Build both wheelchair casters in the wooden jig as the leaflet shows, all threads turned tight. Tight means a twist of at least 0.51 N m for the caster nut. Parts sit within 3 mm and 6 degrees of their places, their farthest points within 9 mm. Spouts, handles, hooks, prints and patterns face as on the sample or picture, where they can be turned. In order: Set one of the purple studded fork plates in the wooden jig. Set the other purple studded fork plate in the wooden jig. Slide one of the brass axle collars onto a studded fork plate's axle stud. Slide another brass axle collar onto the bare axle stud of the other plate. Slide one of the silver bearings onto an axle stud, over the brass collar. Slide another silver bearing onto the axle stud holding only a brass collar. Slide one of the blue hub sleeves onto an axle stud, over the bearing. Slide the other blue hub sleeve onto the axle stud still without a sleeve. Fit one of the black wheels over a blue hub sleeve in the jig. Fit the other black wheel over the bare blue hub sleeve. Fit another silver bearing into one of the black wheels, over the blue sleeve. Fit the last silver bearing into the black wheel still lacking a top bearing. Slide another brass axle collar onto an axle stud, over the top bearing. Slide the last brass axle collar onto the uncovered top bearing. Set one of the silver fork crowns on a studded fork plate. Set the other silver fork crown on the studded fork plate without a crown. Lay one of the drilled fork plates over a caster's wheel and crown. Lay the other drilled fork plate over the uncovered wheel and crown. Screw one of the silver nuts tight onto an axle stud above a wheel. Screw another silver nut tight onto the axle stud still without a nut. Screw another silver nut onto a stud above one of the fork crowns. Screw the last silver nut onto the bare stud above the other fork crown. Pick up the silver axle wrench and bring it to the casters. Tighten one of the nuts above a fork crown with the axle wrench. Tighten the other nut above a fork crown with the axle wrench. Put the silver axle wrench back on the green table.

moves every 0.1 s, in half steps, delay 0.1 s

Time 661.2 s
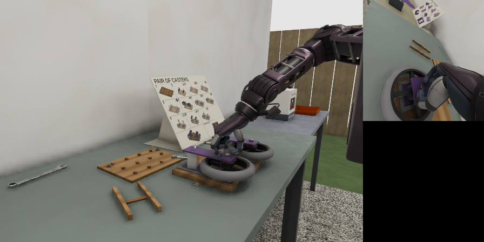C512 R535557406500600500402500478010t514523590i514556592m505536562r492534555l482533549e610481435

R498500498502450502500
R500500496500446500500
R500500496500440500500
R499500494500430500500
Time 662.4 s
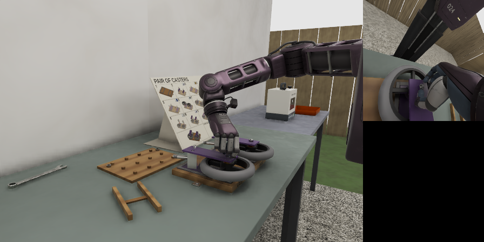C512 R535558405499600500541500409010t514523590i514556591m505536562r492534555l483533550e584492431

hold
hold
hold
hold
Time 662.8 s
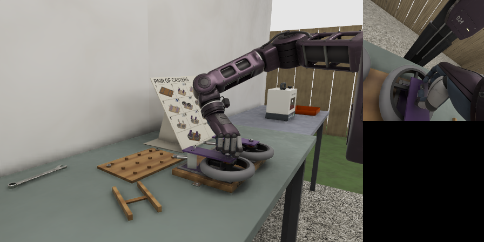C512 R535558405499600500552500415010t514523590i514556591m505536562r492534555l483533550e580487429

R502498496502500498500t500505500i500495500
hold
Re496488496
Rt500497500i500495500
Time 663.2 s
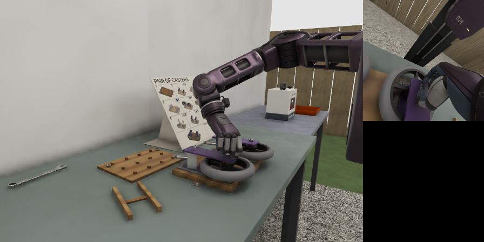C512 R535557405500600501552500414006t514526591i515553592m505536562r492534555l483533550e580487428

R500500496i500495500
hold
Ri500495500
R500500498500508500500i501495500
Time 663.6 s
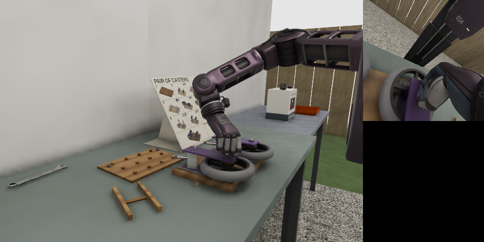C512 R535558405500600501552500415006t514524591i515548592m505536562r492534555l483533550e579485428

R498500498500546500500t500502499i500498499e531498513
R496500500500588500500t501504498i501497497m500501499r500500499l500500499
R498500502500612500500t501507498i501495496m500500497r500500497l500500498e591508532
R498500502500618502500t501506498i501494496e601510529
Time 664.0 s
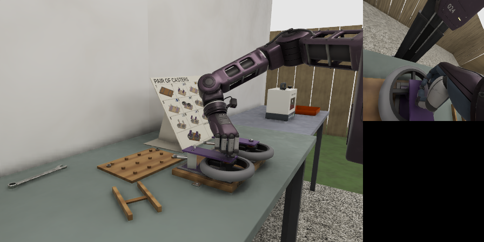C512 R535558405500600501524501403004t514525590i515547592m505536562r492534555l482533550e585485430

R500500502500614502500t501506498i502492496m500500497l501500498
R500498500500610502500m500500497r500500498l501500498
R500498500500596500500i501492496r500500498e556470503
R500500500500582500500m500500497r500500498l500500498e536468499
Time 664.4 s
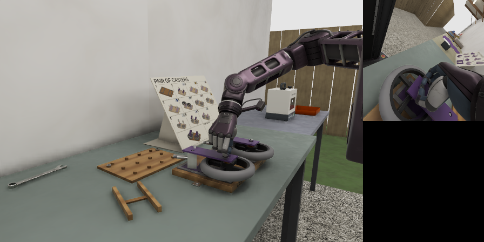C512 R534558406500600501446501416003t514526590i517548592m505536558r492534552l483533547e602484435

R500500500500568502500e511460493
R500500500500556502500m500500497r500500498l500500498e493452489
R502500498498548500500e497468492
R502500496498542500500e518514504
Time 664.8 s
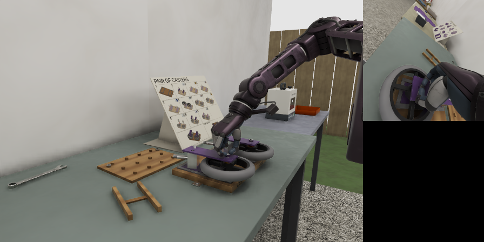C512 R534558407501600501410501456003t515526590i515547592m505536554r492534550l483533545e606474433

R502500496500546500500m500501499r499501499l500501499
R502500498500554500500
R502500498500564500500
R502500498502574502500
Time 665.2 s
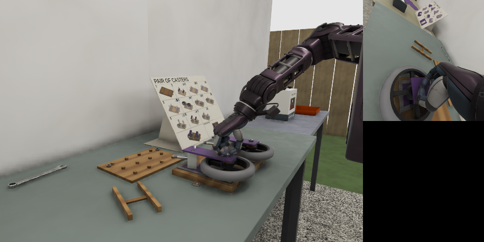C512 R535558407501600500401501484003t514526590i515548592m505537553r492534548l482534544e611482435

R502500498502590502500r500501499l500501499
R502500498500604500500e450538500
R502500496500610500500e409500492
R501500494500608500500e373440475
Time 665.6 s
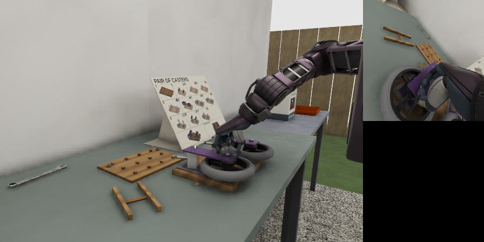C512 R535558407501600500410501543003t515527590i515548593m505537553r491535548l482535543e608492436

R502500496502586500500e378410465
R502500498504544500500
Rt501504499i502491495r500501499
R502500500
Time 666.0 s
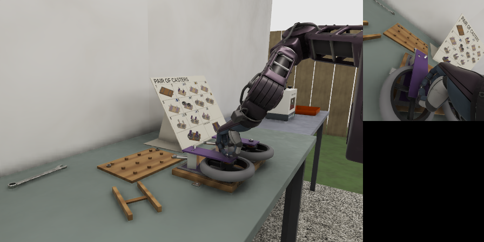C512 R535558407499600500447499585003t514527590i515548593m505537553r492535547l482535543e587481431

R502500498500502498500
hold
hold
Rt500504499i501494496e493488495
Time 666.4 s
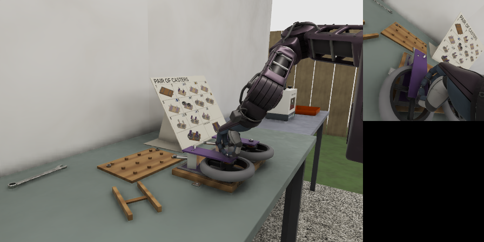C512 R535557407500600500448500586003t515526590i516547592m505537553r492536547l482535543e587480431

R502498498t500501500i500498499
Rt500499500i500501500
R500498498502492500500t500496500i500503500
R498500498500454500500t500494501i500506500e533484507
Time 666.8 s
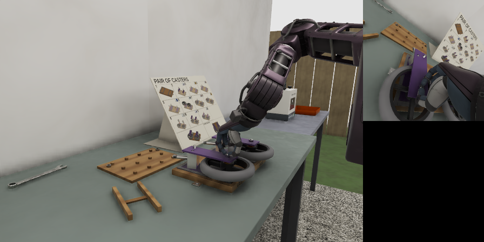C512 R535557407500600500448500586003t515526590i516547593m505537553r492536547l482535543e586479430

R498500496500412498500t500497500i499509499m500499504r500499503l500500502e574490519
R500500496500390498500i498507499m500499506l500499503e609518528
R498500498500390500500t500501500i499503500m500499506r500498506l501498505e613538526
R496498500500400502500m500500505r500499503l500499503e583532513
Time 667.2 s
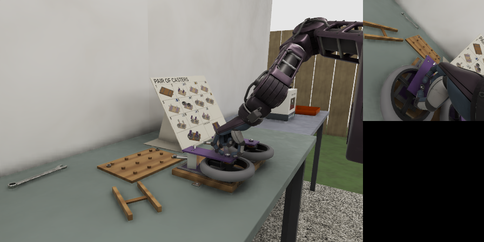C512 R535558406502600500409501541011t515522590i515556592m505536557r492535549l482534545e604481434

R496498498500412502500m500500504l500500503e549514504
R496498496498426500500r500500502l500500502e522498500
R496498496498438500500r500499502e502484498
R498498498500446502500r500500502e492482497
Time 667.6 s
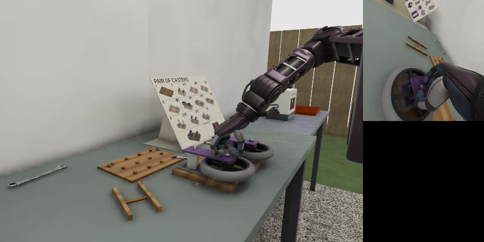C512 R535558406501600500401501483011t515522591i515556592m505536562r492534553l482533549e610481435

R498500498502450502500r500500502l500500501e496500500
R498500498502450500500e500528504
R500500496500448498500
R502500496500438498500
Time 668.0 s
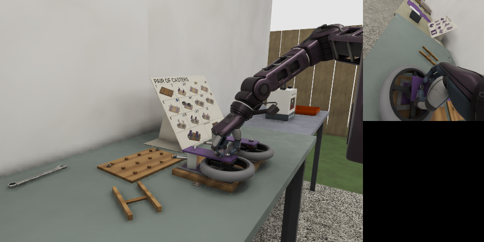C512 R534558406500600501412501453011t515523591i515556592m505536562r492534555l482533550e609482435

R499500494500428500500
R499500492498412500500
R499500494498398500500e439534495
R499500494500388500500e419514489
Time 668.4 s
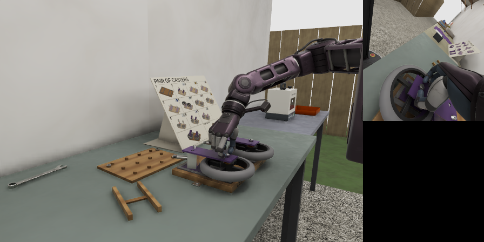C512 R534558406501600501445501416011t515523591i515556592m505536562r492534555l482533550e606492435

R501500494500386500500
R503500494500384498500
R504500496502392498500
R502500498502430500500e421426467
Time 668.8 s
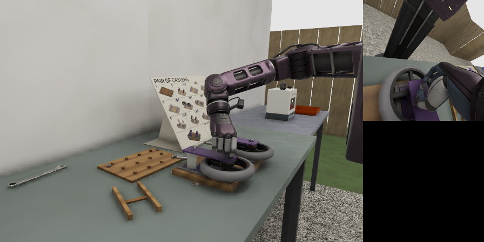C512 R535558405500600499532499405011t515523591i515556592m505536562r492534555l482533550e584493431

R500496500502472500500
hold
hold
hold
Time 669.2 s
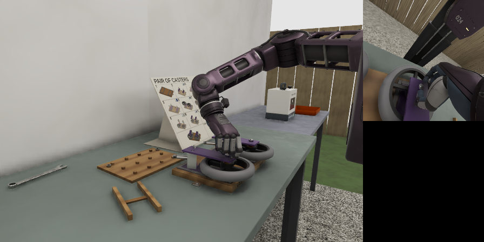C512 R535558405500600500552500414011t515523591i515556592m505536562r492534555l482533550e579486428

hold
Rt500505500i500494500
Re498494498
R502500498i500494500
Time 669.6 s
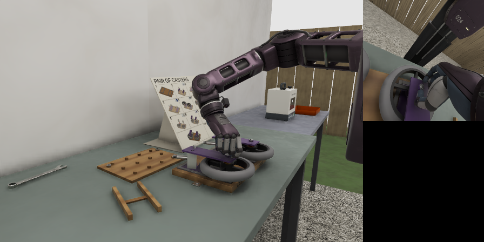C512 R535558405500600500551500414009t515523591i515555592m505536562r492534555l482533550e579486428

Ri501494500
Rt500497500i501494500
R500500496i501496499
Rt500501499i500498498
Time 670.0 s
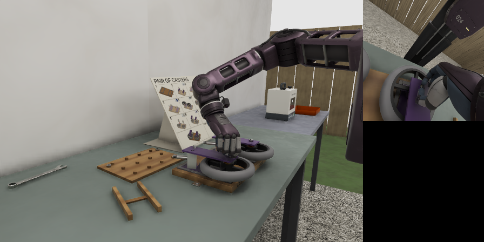C512 R535558405500600500551500414003t514526591i516548593m505536562r492534555l482533550e579485428

R500502498500506500500t500505498i500496496m500500498r500500498l501500498
R498500500500546502500i501495496m500500497e531494513
R496500500500588502500t501507497i502493496r500500497
R498500500500610500500i502492496m500500497l500500498e589512532
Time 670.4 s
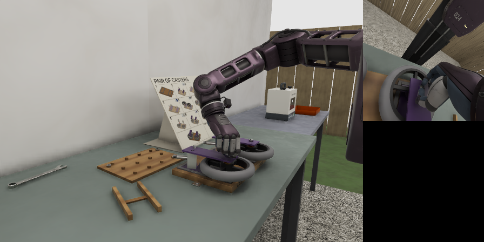C512 R535558405500600500541500409003t514526590i515548592m505536561r492534554l482533548e581485429

R498500500500616500500i501492496m500500497r500500498e599516529
R498500502500616500500r500500498l500500498
R500500500500612502500m500500497r500500498
R500500500500596502500t504506498r500500498l500501498e559478505
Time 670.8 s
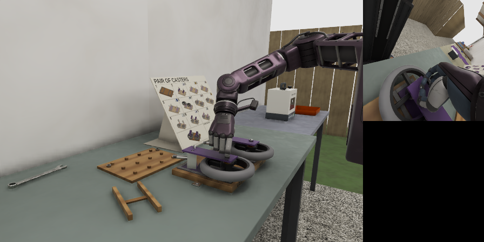C512 R534558406501600501463501407003t512526590i517548592m505536557r492534551l482533546e599486434

R502500500500582502500e540476500
R500502500500566502500m500501498r500501498l500501498e518470496
R500502498500556500500e508468495
R502502496498550500500e506490497
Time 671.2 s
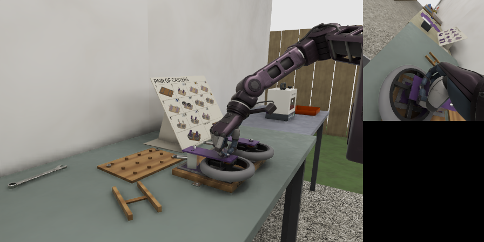C512 R534558406500600501417501444003t513526590i516548592m505536555r492534549l482534544e607480434

R504502496498550500500e527524506
R504502496500552500500t505507497m500501499r500501499l500501499
R502502496500558500500
R502502498502566502500
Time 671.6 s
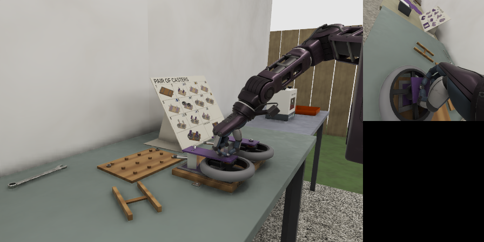C512 R534558406501600500402501482004t512526590i516548592m505538553r492535548l482535543e612485435

R502502500502578502500
R502502500502594500500r499501499e470546503
R502502500500604500500e436524498
R502502498500604502500
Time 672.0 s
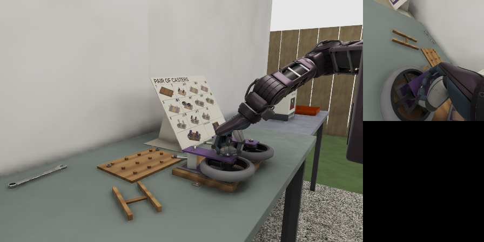C512 R535557406501600500405501530004t514526590i516548592m505538553r492535547l482536543e610493436

R502504496500598502500
R502502498502576500500e376392463
R504498504504542500500t501503499e423412469
Rt499504498
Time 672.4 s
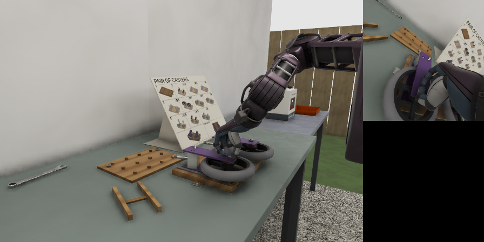C512 R534558406500600499443501582001t516528589i517546592m505538553r491536547l482536543e589484432

Rt498503499i500493497
hold
hold
hold
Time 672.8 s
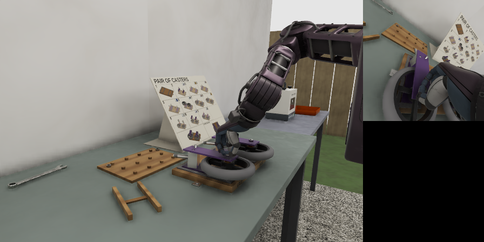C512 R534558406499600500448500586000t516532588i516544591m505538553r491536547l482536543e586480430

R508500497i501495497
Rt499498501i500501499m500499503r500499503l500500501e496488496
Rt499493503i499508500m500499507l501499503
R508498497502492498500t499491504i499512501m500499506r500498507l501498507
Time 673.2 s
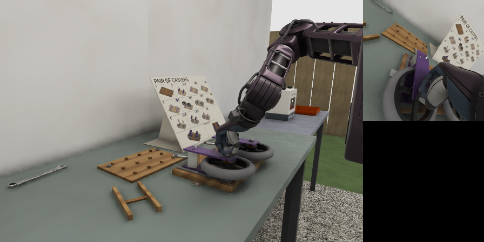C512 R534558406499600500448500586000t516532588i516544591m505537554r491535548l481536543e586479430

R504498500502454498500t499492502i499511501r500499504
R500500500500412500500i499507500m500500502
R500500500498390500500i499502500m500500504r500500502l500499502e611520526
R498498498500388500500t500500499e613538524
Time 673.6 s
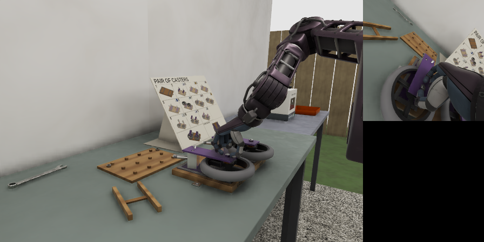C512 R535558406501600500419501558011t514523591i515557591m505537560r491534553l482534549e593477432

R496498500500400502500i500499500m500500502e588534514
R496500498500410502500r500500501e553516505
R496498496500426502500e522496500
R498498496500438502500e498482496
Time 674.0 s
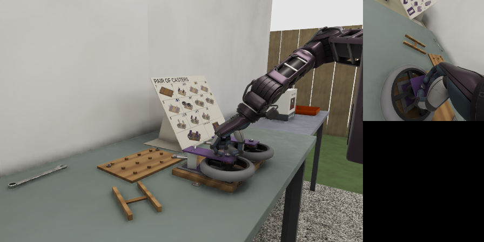C512 R535558406501600500400501493011t514523590i514556592m505537562r491534555l482533550e610483435

R498498498500446500500e490480497
R498500500500450500500e496496500
R498500498500450500500e500526504
R500500496500448500500
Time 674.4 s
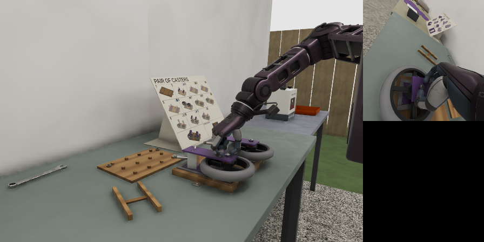C512 R534558407500600500410501457011t514523590i514556592m505537562r491534555l482533550e609480434

R500500496500440500500
R500500496500428500500
R499500494500412500500
R501500494500398500500e440534497
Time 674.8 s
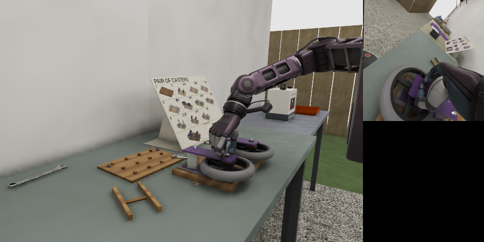C512 R534558406501600501438501421011t515523590i514556592m505537562r491534555l482533550e608490436

R501500494500388500500e423512491
R501498494500384500500
R501500494500382500500
R504500498502392500500
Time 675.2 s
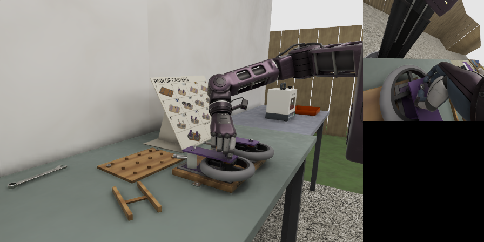C512 R535558406500600500513500401011t515523590i514556592m505537562r491534555l482533550e593494434

R502500500502430498500e423426467
hold
R502500500502494500500
R502500500
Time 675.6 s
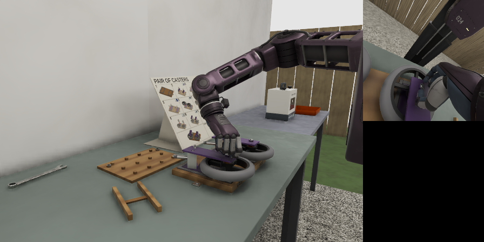C512 R535558405500600500552500414011t515523590i514556592m505537562r491534555l482533550e579486428

hold
hold
R499498494t500504500i501495500
R499496492e500490498
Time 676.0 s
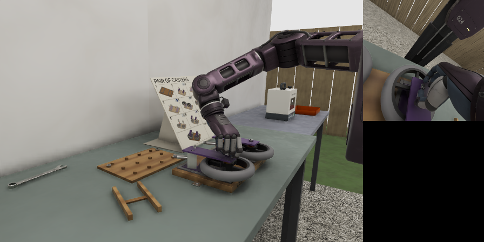C512 R535558406500600500552500415010t515523590i514556592m505537562r491534555l482533550e579486428

Rt500504500i500495500e500490498
R500500496i500495500
Rt500497500i500495500
Ri501495500
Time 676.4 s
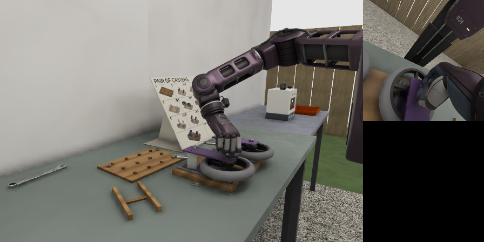C512 R535558405500600501552500415004t515526590i515550592m505537562r491534555l482533550e579485428

Ri501495500
R500500498500508500500t500502500i500498499
R498500500500546500500t500506498i500497497m500500498r500500498l500500498e531496513
R498500500500588500500t501507498i501496497m500500497l501500498
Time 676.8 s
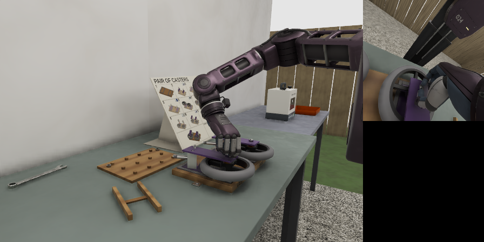C512 R535558405500600500548500412004t515524591i516547592m505537562r491534555l482533550e579485428

R498500502500612502500t501507498i501494497r500500497e593514534
R500500502500618502500i501493497m500500497l501500498e605518531
R500500502500616500500m500500497r500500498
R502500502498612500500t504507497r500500498l500500498
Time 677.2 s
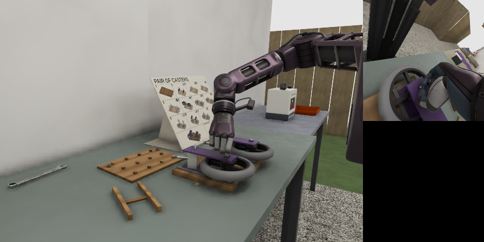C512 R534558406500600501473501404003t511526590i515547592m505537559r492534552l483533548e595487434

R504500500498598502500m500500497r500500498l500500498e556470503
R504500500500582502500e532462497
R502502500500568500500m500500498r500500498l500501498e509460493
R500502500500556500500t504506498m500500498r500501498e493452489
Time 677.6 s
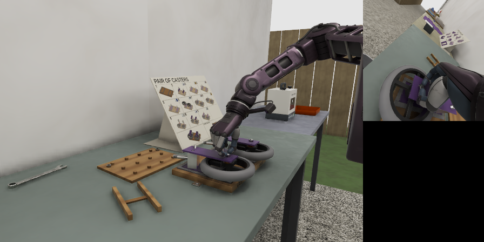C512 R534558407500600501417501445003t512526590i515548592m505537555r492534550l482533545e607478434

R502502498500548500500e491464491
R503502494498542500500e514506503
R503502494498544500500m500501499r500501499l500501499
R504502496500550500500
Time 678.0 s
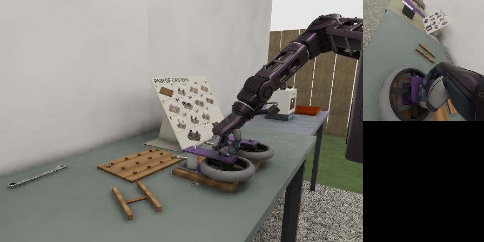C512 R534558407500600500405500470003t512526590i515548592m505537554r492534548l482534544e607475433

R504502498502562500500
R502502500502574500500
R502502502502588500500r500501499l500501499
R504502502502600500500e454538500
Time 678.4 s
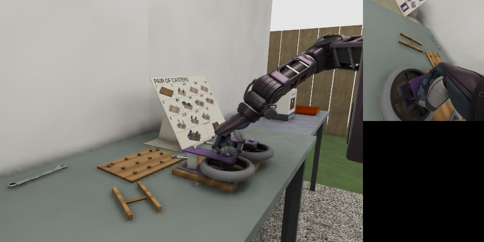C512 R535557407501600500403501524003t514527590i515548592m505538553r492535548l482535543e611491436

R504502500500608502500e419510493
R502504496500608500500e378452479
R502502496502588500500e374418465
R500500498504550500500e419434471
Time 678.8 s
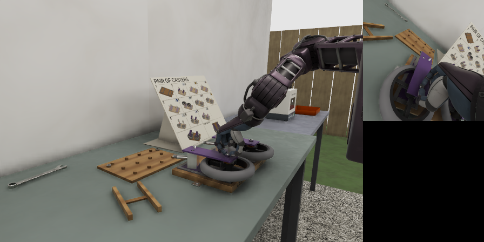C512 R536558407500600498437501578004t514526590i515548592m505538553r492536547l481536543e598489434

R500500500
hold
hold
Rt501505498i501494497
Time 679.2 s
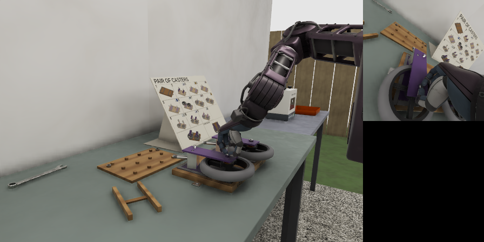C512 R536557407499600499449500586003t515526590i515547592m505538553r492536547l481536543e588480431

R498500498t500502499i500498499e491490493
Rt500499500i500501500
R498500498502492500500t500497500i500503500
R496500498502454500500t499494501i499506500
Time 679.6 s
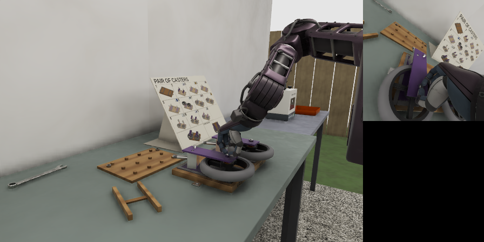C512 R536557407500600500448500585004t515526590i515547592m505538553r492536547l481536543e587479430

R496500498500412500500t500495500i499509500m500499504r500498502l500500502
R500500496500392498500t500499500i499507500m500500505r500498505l500498504e607516527
R500498496500390500500t500502500m500500505r500499504l501498505e608538522
R498500498500400502500i500501500m500500505r500500503l500499503e583534513
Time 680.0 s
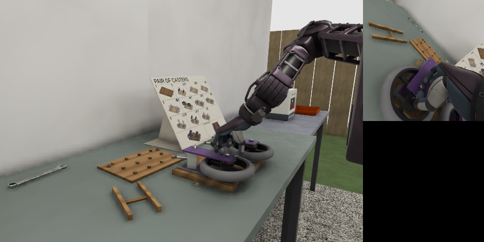C512 R535558407501600500409501541012t515521590i514556592m505537557r492534550l481534545e600479433

R496500498500412502500m500499504r500500502e549516504
R496500496500428502500m500499503l500500501e520498500
R496498496500438500500m500500502r500500502e500484498
R498498498500446500500r500500503l501499502e492482497
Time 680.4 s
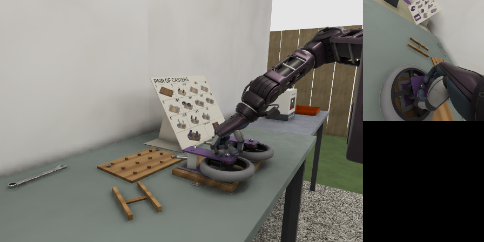C512 R535558406501600500402501478011t514523591i514556592m505536562r492534553l482534548e611482435

R496498498500450502500r500500502l500500501e492500499
R498500498500450500500r500500502l500500501e500524504
R500500496500446500500l500500501
R499500494500438500500
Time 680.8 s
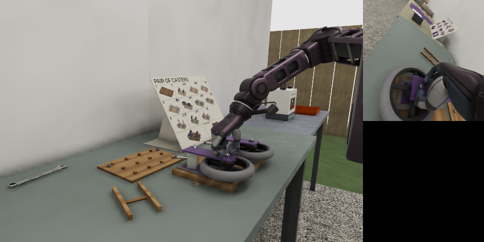C512 R534558407500600500414501450011t514523591i514556592m505537562r492534555l482533549e610483435

R499500494500428500500
R499500494500412500500
R499500492500398500500e439532495
R499500492500388500500e415512490
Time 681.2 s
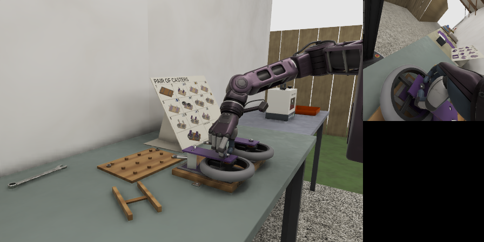C512 R534558406500600500453500412011t514523591i514556592m505537562r492534556l482533550e606492436

R499500492500384500500e406494482
R501500494500384500500
R502500496502390500500
R502500498502430500500e431444470
